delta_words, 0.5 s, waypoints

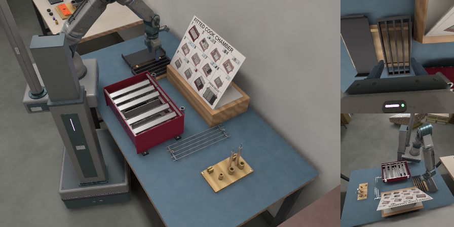R -100 1112 1479, 0 100 -1, 53 -1 -85, 74. Base. Camera 1252, 0 74 68, 100 0 0

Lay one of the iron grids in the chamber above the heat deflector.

R right 1 down 90 away 1 tipaway 0 B500500500
